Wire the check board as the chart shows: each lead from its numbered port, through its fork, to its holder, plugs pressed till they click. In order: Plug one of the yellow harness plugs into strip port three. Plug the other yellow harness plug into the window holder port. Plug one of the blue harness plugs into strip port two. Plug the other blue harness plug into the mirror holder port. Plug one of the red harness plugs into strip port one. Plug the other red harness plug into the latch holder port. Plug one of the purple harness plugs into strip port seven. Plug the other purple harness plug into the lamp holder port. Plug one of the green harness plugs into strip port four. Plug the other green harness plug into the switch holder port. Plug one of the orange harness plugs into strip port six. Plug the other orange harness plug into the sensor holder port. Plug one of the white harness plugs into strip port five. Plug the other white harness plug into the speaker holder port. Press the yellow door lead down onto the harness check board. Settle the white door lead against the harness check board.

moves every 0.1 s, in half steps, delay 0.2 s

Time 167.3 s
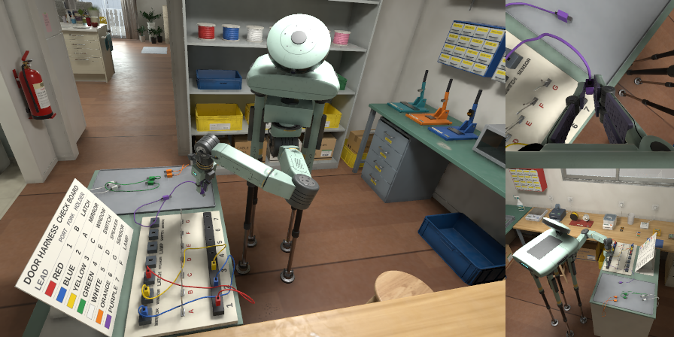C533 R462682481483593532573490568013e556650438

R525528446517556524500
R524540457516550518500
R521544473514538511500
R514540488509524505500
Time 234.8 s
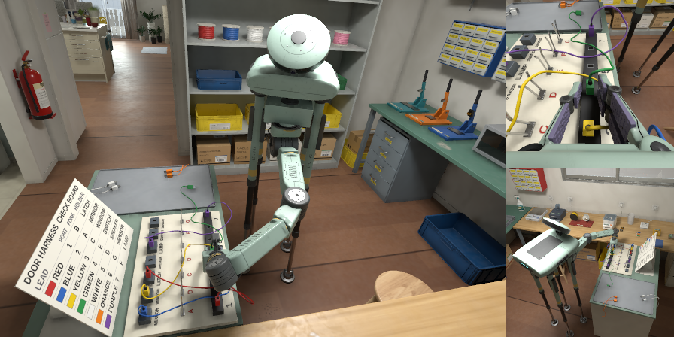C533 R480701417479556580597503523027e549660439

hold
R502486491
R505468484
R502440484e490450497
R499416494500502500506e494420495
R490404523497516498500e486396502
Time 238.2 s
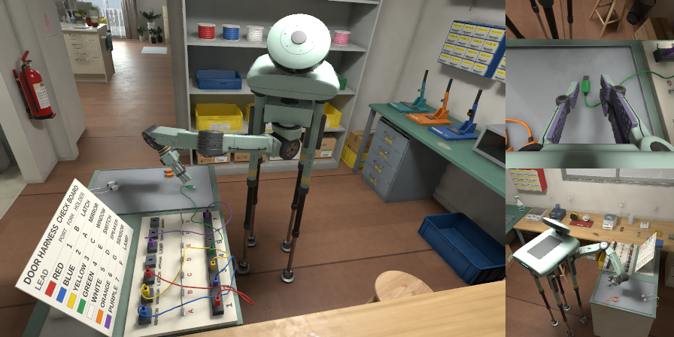C533 R436699526559580487506480402036e471629482

R503522500498500503500
R506534499
R504538498499500502500
R503536500499500502500
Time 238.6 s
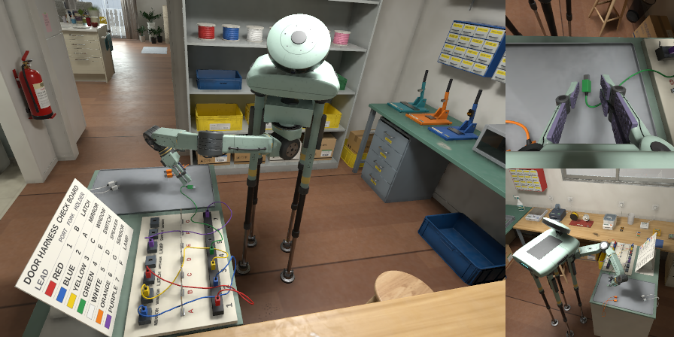C533 R436703526558581486506479402036e471630482

R502532501
R500524500
hold
hold
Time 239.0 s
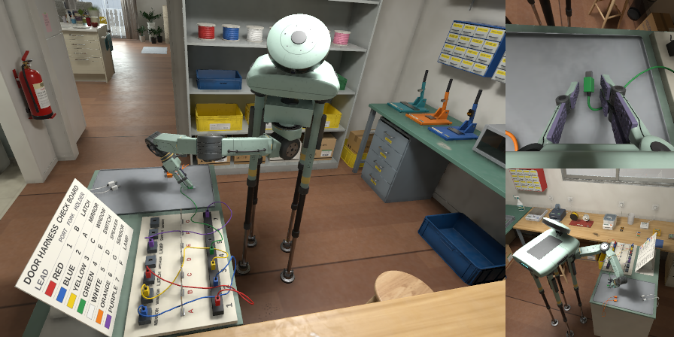C533 R437709526557581485506478403036e470634482

R500500500500500500464
hold
hold
hold
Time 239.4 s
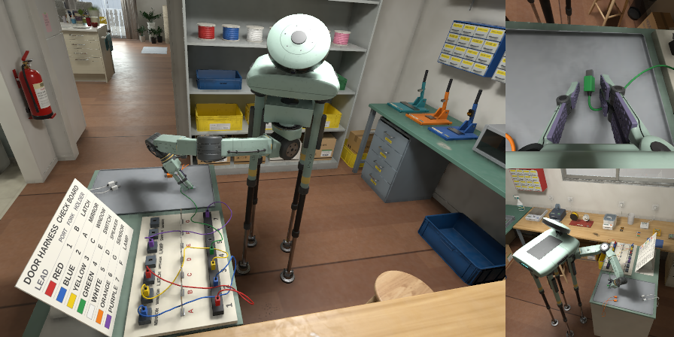C533 R437710526557581485506478403029e470634482

hold
hold
hold
hold
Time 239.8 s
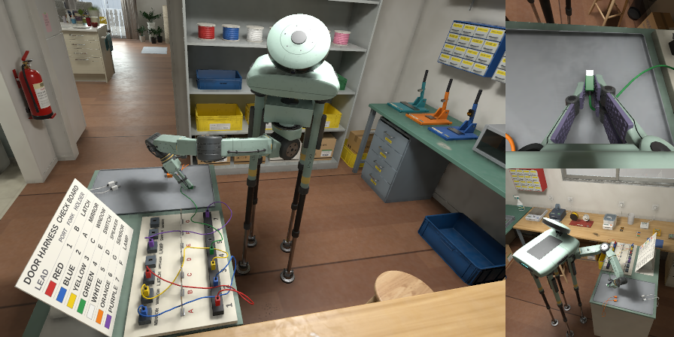C533 R437710526557581485506478403014e470634482

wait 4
R500500500500500500523
hold
hold
hold
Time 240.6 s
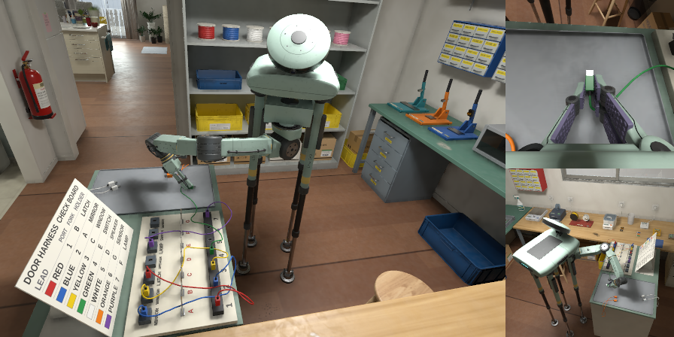C533 R437710526557581485506478403015e470634482

hold
hold
hold
hold
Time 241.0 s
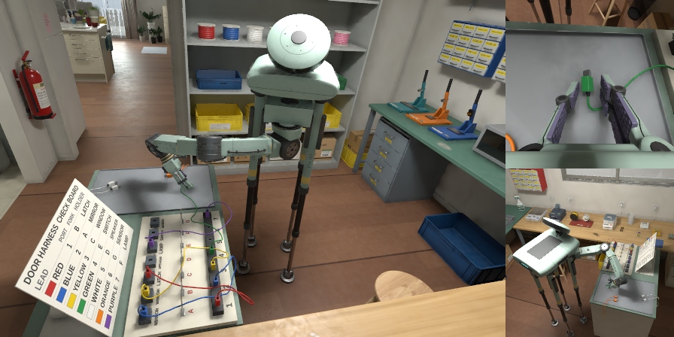C533 R437710526557581485506478403036e470634482

R500490500
R500476500
R500462500
R500454500e506470502
R500458500
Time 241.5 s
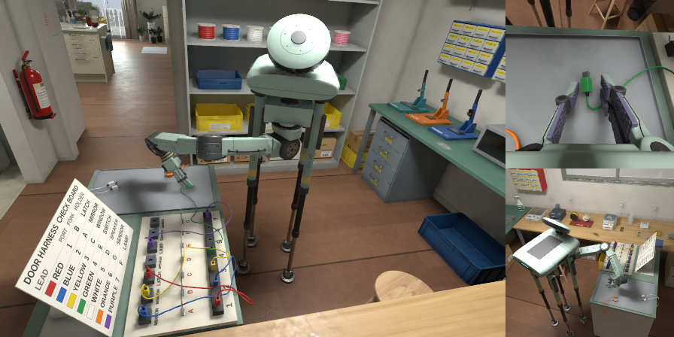C533 R437705526557581485506478403036e471632482

R500470500
R500484500
hold
hold
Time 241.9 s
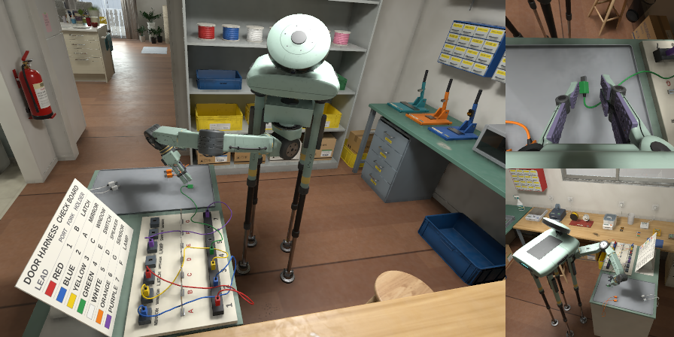C533 R437699526557581485506478403036e472627482

hold
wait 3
R499500502494498501500
R499498504489496501497
R498496506482496501500
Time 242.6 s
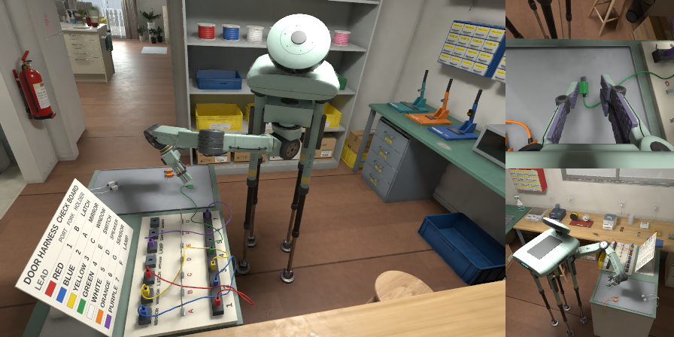C533 R437698526557581485506477403036e471627482

R498496506477496500497
R498498506480496499500
R499498504484496500500
hold
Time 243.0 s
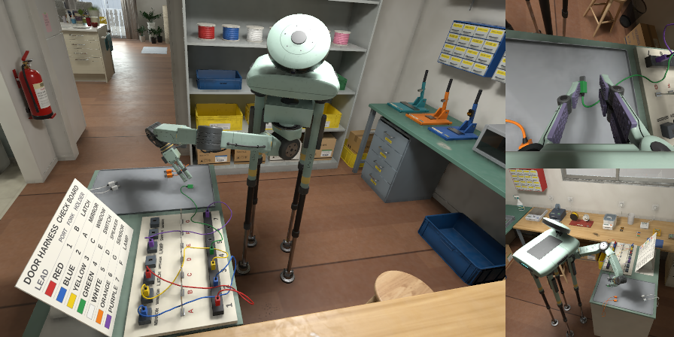C533 R436698527558578475509464407033e469626488

hold
hold
R501508498506502499500
R500518497514504498500
R501528496517504498500
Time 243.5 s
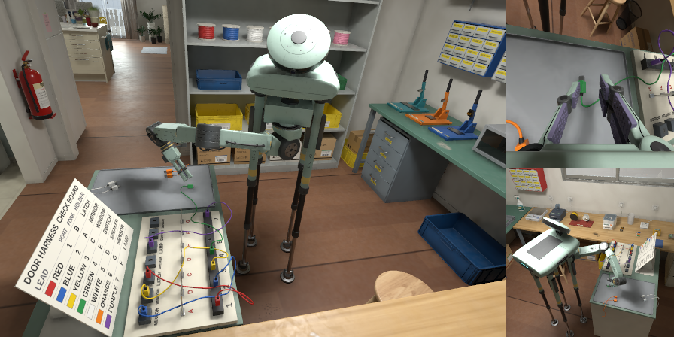C533 R436698527558577473510461409033e468626488

R501534496515502497500
R501534496510502497500
R500532497e498512499
R500528500
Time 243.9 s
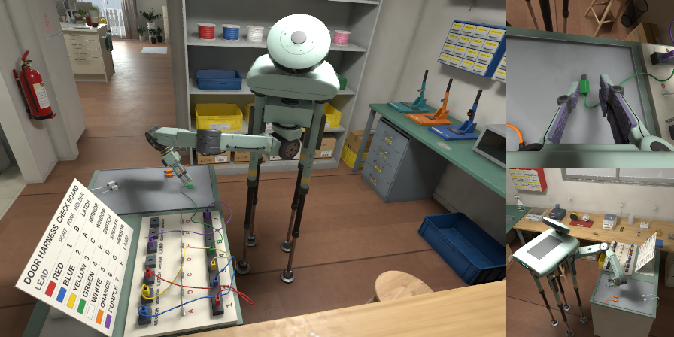C533 R436704526559579481507471405033e469631485

R499524502
R500514500
R500504500
hold
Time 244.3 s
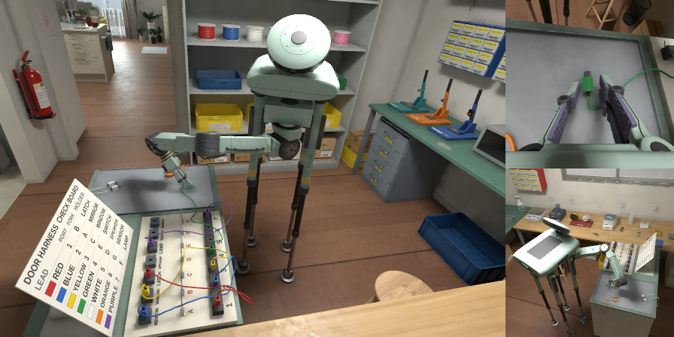C533 R436709526559579481507472404033e468633486

R500500500500500500468
hold
hold
hold
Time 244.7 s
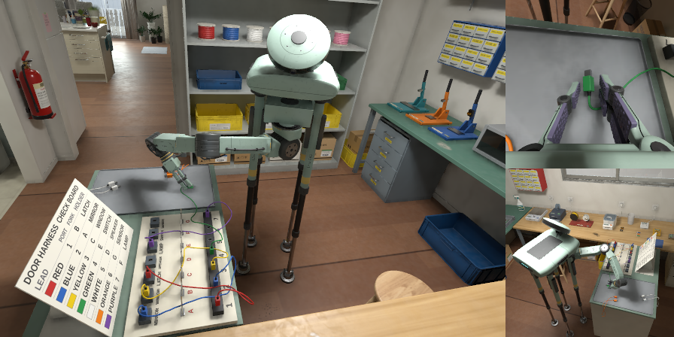C533 R436709526559579481507472404030e468633486

hold
hold
hold
hold
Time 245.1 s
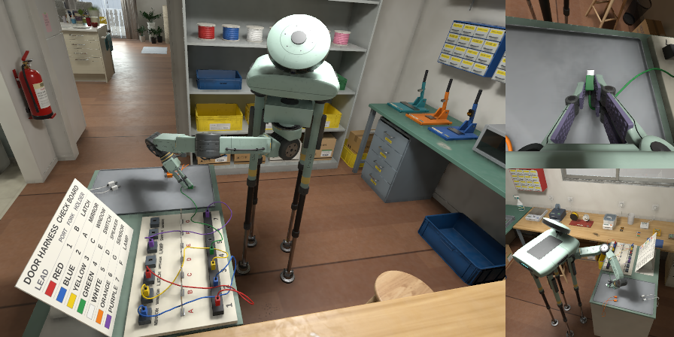C533 R436709526559579481507471404014e468633486

hold
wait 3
R500484500
R500464500500500503500
R502440497509502515500
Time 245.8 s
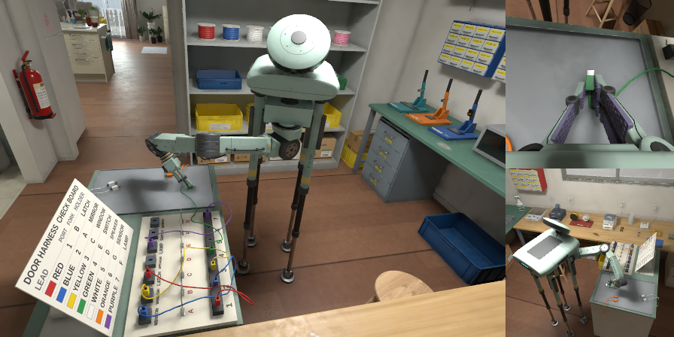C533 R436709526559579481507471404014e468632485

R507424495519506525500
R509428492529506538500
R510438490534506547500e598460402
R512442489539502551500e613488393
